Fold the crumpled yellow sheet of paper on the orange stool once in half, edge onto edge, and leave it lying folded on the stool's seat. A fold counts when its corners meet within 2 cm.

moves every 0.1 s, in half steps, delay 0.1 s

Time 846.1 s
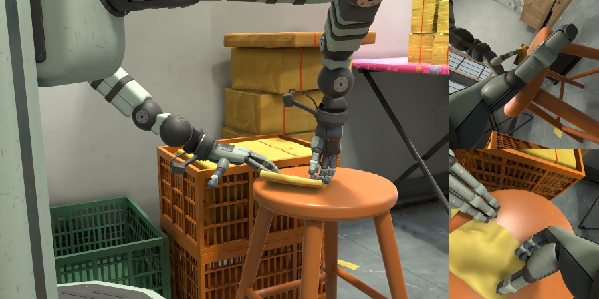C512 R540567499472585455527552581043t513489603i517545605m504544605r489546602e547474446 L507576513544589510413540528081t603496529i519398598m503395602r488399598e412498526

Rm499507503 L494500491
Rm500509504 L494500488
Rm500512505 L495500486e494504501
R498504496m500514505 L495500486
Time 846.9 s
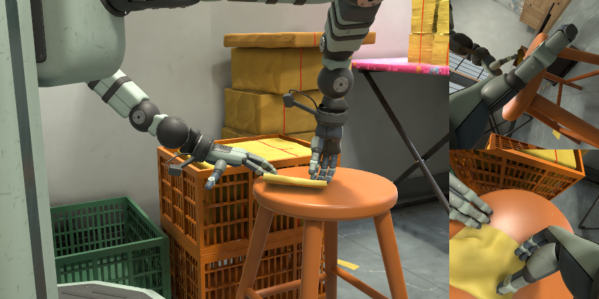C512 R540567499472585455527552581043t513489603i517545605m504544605r489546602e547474446 L506576509544589510413540528081t603496529i518398598m503395602r488399598e411499527

Rm499507503
Rm500503501
Rm500502501 L501500506
Rm500504502 L503500512
R498504496m500507503 L505500516
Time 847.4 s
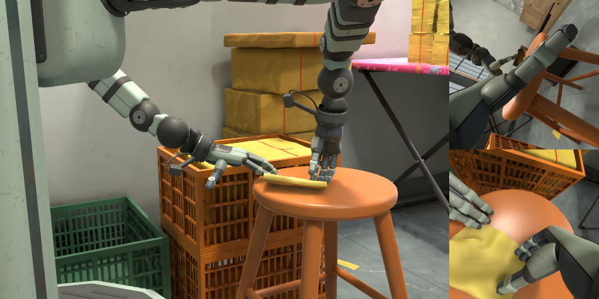C512 R540568499472585455527552581042t513489603i517544605m504543604r489545602e547474446 L506576510544589510413540528081t603496529i519397598m503395602r488399598e411499527

R498502496m499509503 L505500516
R498496496m499512504 L505494511
R498486496m499514504 L502486504
R496472495m499512504 L501474498
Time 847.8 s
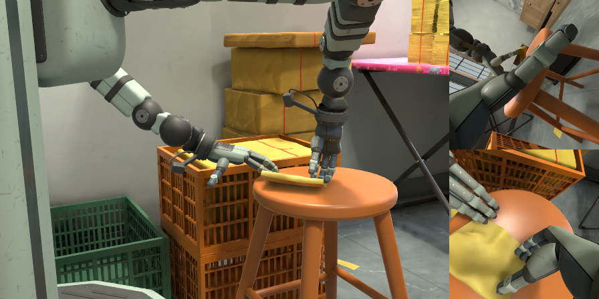C512 R540567499472585455527552581044t513489603i517545605m503547605r489546602e547474446 L507575512544589510413540528081t603496529i520398598m503395602r488399598e411498527

R495458494m500501501 L501464496503498500500
R491448496m501493498 L497456490507498498500
R490444503m501491497e502488491 L493452485510500497500
R485454517504500495500 L486450482512500497500
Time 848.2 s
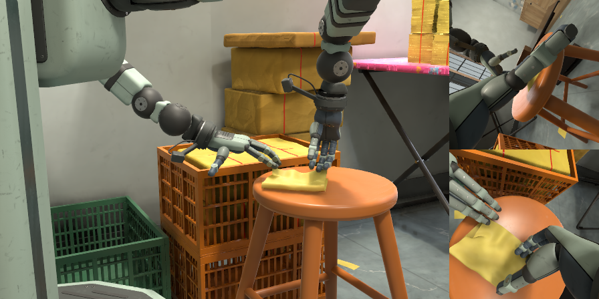C512 R539558498472585455527552581046t513489603i517546605m503550607r489546602e548471442 L507568511544589513413539529081t603496529i519399599m503395602r488399598e411493529

R479470532510502490500m500497499 L483452480512500497500
R475486541516502485500 L485470487508500499500
R474500543519502481500 L494488495
R478518531517500483500
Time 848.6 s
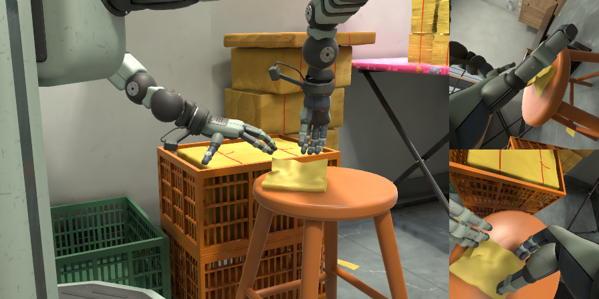C512 R535553505479590462532543585044t513489603i517546605m503546605r489546602e547470443 L504560509545587519413538532081t603496529i519399599m503395602r488399598e410485532

R483526520512500487500
R491520508
hold
R498500499
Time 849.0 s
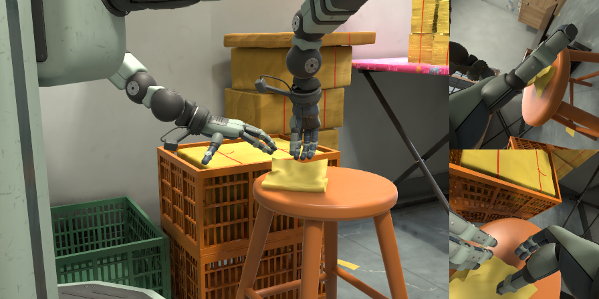C512 R533558510486594469535534587044t513489603i517546605m503546605r489546602e547471446 L504560509545587519413538532081t603496529i519399599m503395602r488399598e410485532

hold
Rt500498499
R498498499t501490496
Rt501486494
hold
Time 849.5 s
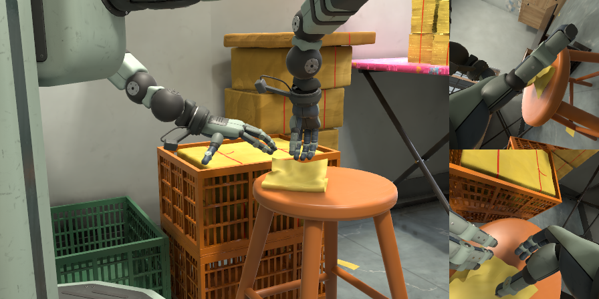C512 R532558509486594469535534587049t513484601i517546605m503546605r489546602e547471446 L504560508545587519413538532081t603496529i519399599m503395602r488399598e410485532

hold
hold
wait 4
R497502500498486503500
R497506500494470505500
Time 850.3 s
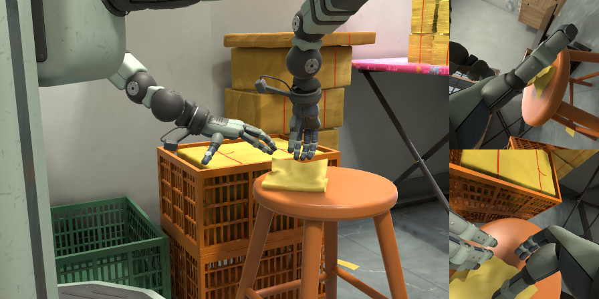C512 R532558509486594468534535588055t514478598i517546605m503546605r489546602e547471446 L504560508545587519413538532081t603496529i519399599m503395602r488399598e410485532

R498512499491464506500
R495514496489466505500
R494518488492470504500
R493522480493478502500
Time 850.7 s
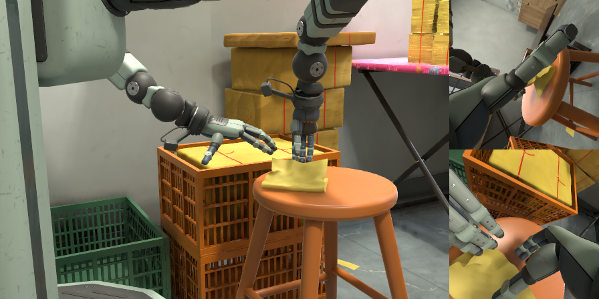C512 R532561509491591459510542590056t514478598i517546605m503546605r489546602e546471449 L504560509545587519413538532081t603496529i519399599m503395602r488399598e410485532

R493522472
R493516472500496500500 L500498497e497508500
R495512476 L507502488507500498500
R497512483 L515508476512500497500
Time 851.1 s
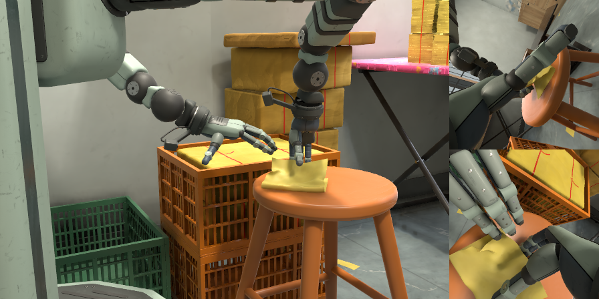C512 R531565503493590457502543590056t514477598i517546605m503546605r489546602e547472448 L505560508545587519413538532081t603496529i519399599m503395602r488399598e409485532

R499512492 L522514474515500496500
R497510498 L524518478514500498500
R497506500 L523520485514500498500
L520522490512500497500
